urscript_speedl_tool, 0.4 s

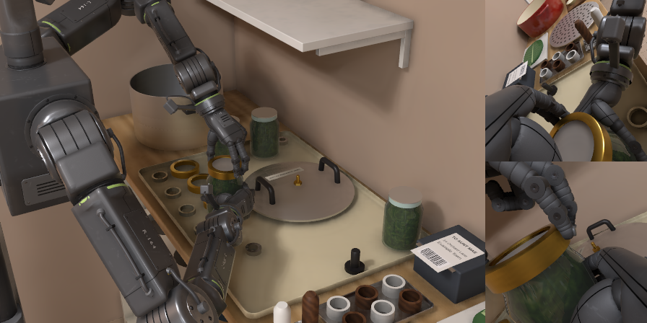R -63 740 1202, -46 24 85, 88 0 47, 77, tips 11 -8 104, 16 85 105, 3 79 105, -11 79 102, -23 79 90. L -56 668 1190, -2 100 2, -73 -3 68, 68, tips 14 3 105, 19 -77 106, 5 -77 106, -9 -36 47, -18 -35 43. Base. Camera 832, -2 49 87, 100 3 0

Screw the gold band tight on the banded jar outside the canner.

speedl(in_tool([-0.003, -0.007, -0.006, 0.95, 0.01, -0.26]), a=5) # right
rq_move(59) # right
set_thumb([0.000, 0.000, 0.000]) # right
set_index([0.000, 0.000, 0.000]) # right
set_middle([0.000, 0.000, 0.000]) # right
set_ring([0.000, 0.000, 0.000]) # right
set_little([0.000, 0.000, 0.000]) # right
speedl(in_tool([0.000, 0.001, 0.000, 0.01, 0.00, 1.35]), a=5) # left
rq_move(89) # left
set_thumb([-0.003, -0.003, 0.000]) # left
set_index([0.000, 0.000, 0.000]) # left
set_middle([0.000, 0.000, 0.000]) # left
set_ring([0.000, 0.000, 0.000]) # left
set_little([0.000, 0.000, 0.000]) # left
set_base([0.000, 0.000, 0.000])
